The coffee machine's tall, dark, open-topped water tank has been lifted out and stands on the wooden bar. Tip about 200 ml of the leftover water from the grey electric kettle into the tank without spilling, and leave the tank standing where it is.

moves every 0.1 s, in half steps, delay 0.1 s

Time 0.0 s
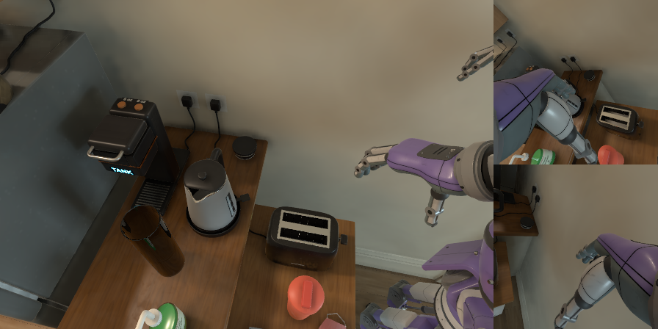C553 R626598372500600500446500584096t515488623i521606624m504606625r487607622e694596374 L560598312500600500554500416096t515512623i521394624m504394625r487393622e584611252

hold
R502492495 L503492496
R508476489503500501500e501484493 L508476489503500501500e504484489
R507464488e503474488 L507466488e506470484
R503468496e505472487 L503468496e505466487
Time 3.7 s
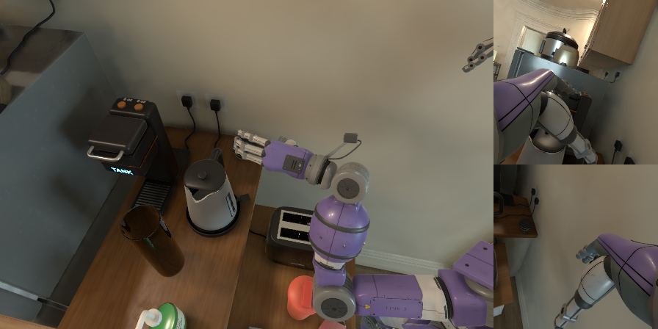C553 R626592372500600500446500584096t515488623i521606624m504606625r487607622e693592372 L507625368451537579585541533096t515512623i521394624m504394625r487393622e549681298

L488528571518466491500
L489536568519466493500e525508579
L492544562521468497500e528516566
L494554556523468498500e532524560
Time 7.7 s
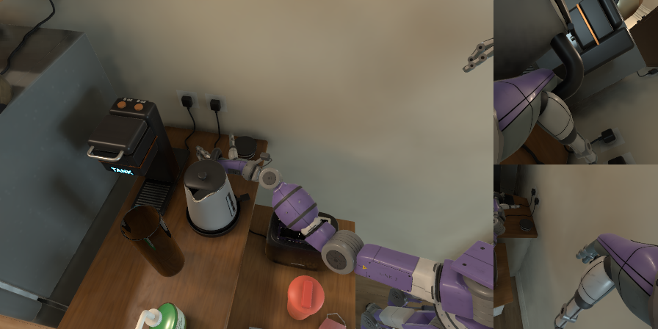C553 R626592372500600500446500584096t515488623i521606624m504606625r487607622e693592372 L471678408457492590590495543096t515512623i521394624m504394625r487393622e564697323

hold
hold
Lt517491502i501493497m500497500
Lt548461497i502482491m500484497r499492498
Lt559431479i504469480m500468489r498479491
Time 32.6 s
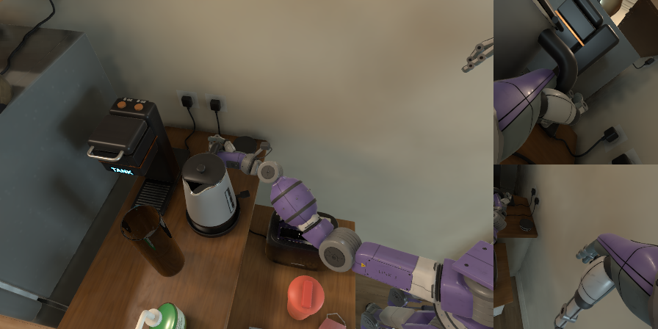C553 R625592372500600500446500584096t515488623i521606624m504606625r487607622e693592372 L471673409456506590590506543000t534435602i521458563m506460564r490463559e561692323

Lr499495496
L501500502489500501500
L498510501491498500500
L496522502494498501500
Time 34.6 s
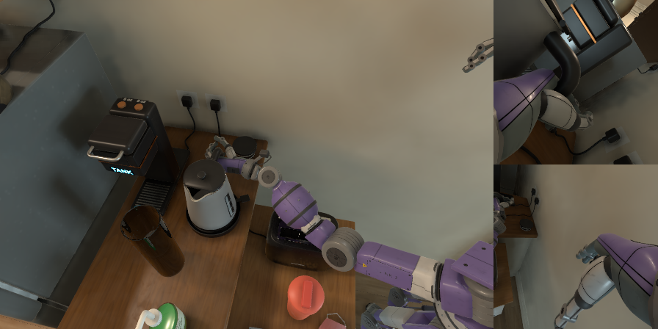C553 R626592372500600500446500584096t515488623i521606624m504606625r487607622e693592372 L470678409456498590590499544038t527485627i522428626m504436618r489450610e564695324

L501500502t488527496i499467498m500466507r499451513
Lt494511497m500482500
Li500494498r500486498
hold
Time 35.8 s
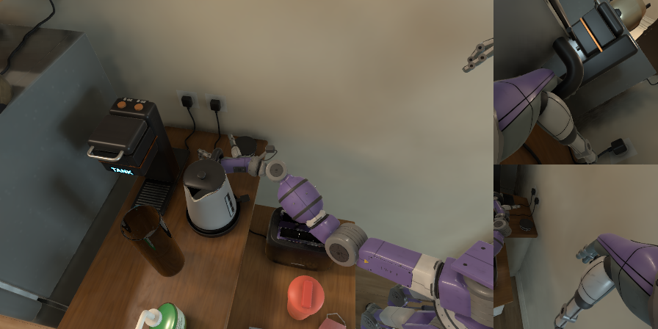C553 R626592372500600500446500584096t515488623i521606624m504606625r487607622e693592372 L472679406439497579580497561096t515512623i521395624m504394626r487393622e568697330

L513498489505466497500
L515500490505464497500
L520498490505464497500
L533500490503464496500
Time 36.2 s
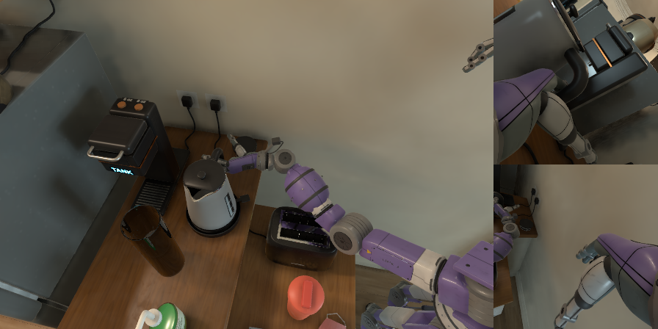C553 R626592372500600500446500584096t515488623i521606624m504606625r487607622e693592372 L474679403421496562562493578096t515512623i521395624m504394626r487393622e572693337

L552500492501464497500
L572498501499466498500
L585498510499472498500
L589498519501480497500
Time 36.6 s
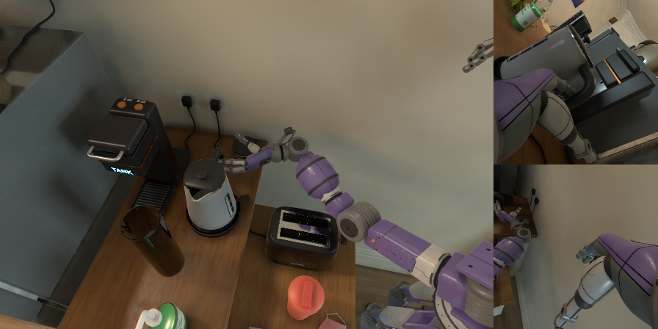C553 R626592372500600500446500584096t515488623i521606624m504606625r487607622e693592372 L488678402409497542542492591096t515512623i521395624m504394626r487393622e580691345

L587494522501486497500
L571472517499490498500
L553450508499494498500
L532436498500496500500
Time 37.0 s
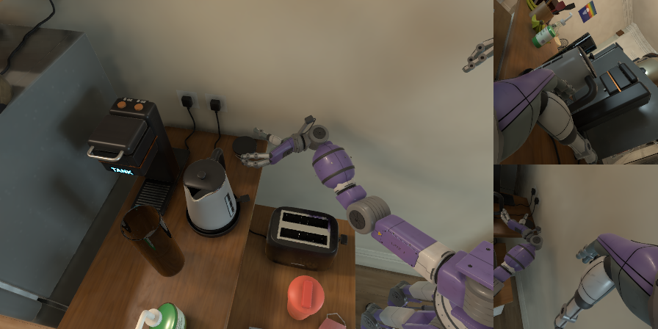C553 R626592372500600500446500584096t515488623i521606624m504606625r487607622e693592372 L503673405406498534534491594096t515512623i521395624m504394626r487393622e587691349

L518434491e494488501
L508438489
L506444490
L506456495
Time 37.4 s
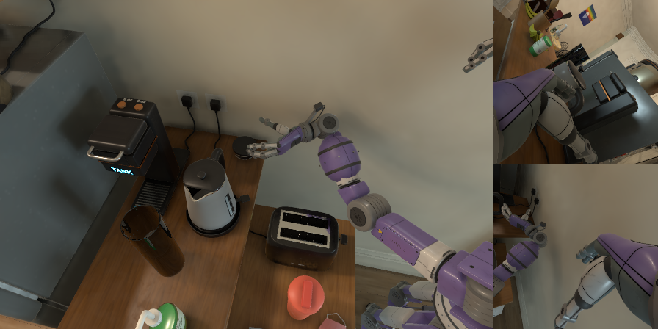C553 R626592372500600500446500584096t515488623i521606624m504606625r487607622e693592372 L506660403406498533533491594096t515512623i521395624m504394626r487393622e586689349

L505466496
L504482498
hold
L500500500
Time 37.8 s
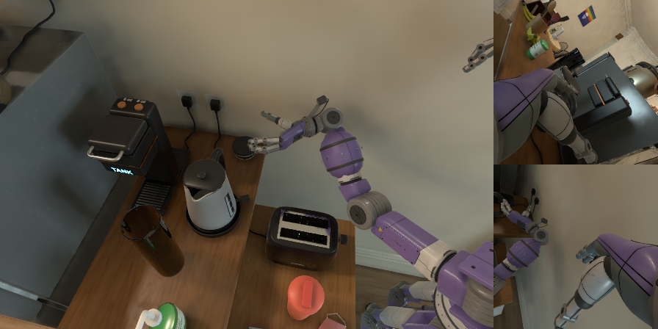C553 R626592372500600500446500584096t515488623i521606624m504606625r487607622e693592372 L507655403406498533533491594096t515512623i521395624m504394626r487393622e585688350

hold
hold
hold
hold
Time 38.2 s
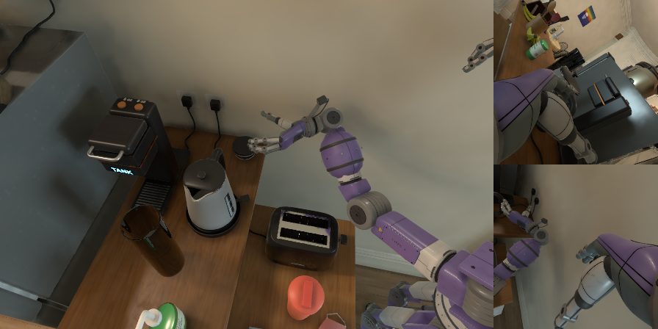C553 R626592372500600500446500584096t515488623i521606624m504606625r487607622e693592372 L507655403406498533533491594096t515512623i521395624m504394626r487393622e585688350

hold
hold
hold
hold
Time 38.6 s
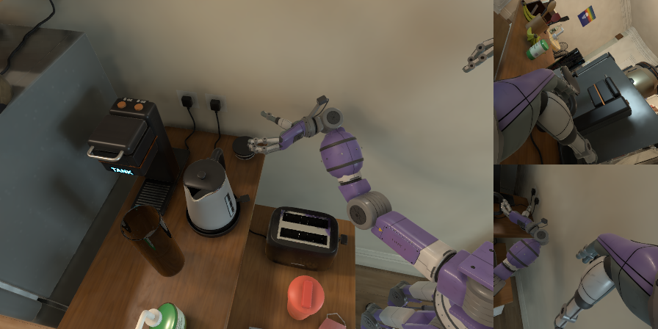C553 R626592372500600500446500584096t515488623i521606624m504606625r487607622e693592372 L507655403406498533533491594096t515512623i521395624m504394626r487393622e585688350

hold
hold
hold
hold
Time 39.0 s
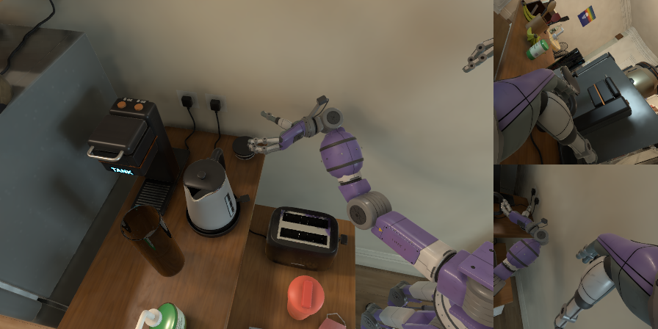C553 R626592372500600500446500584096t515488623i521606624m504606625r487607622e693592372 L507655403406498533533491594096t515512623i521395624m504394626r487393622e585688350

hold
hold
hold
hold
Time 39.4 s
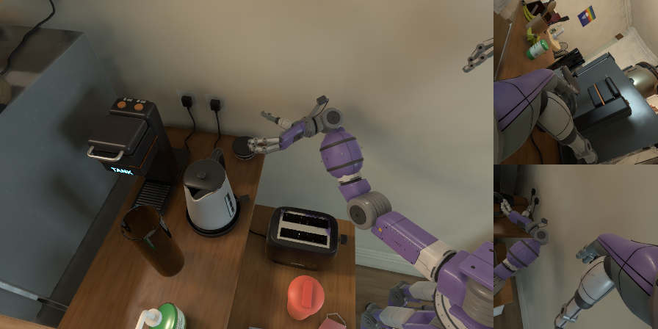C553 R626592372500600500446500584096t515488623i521606624m504606625r487607622e693592372 L507655403406498533533491594096t515512623i521395624m504394626r487393622e585688350

done
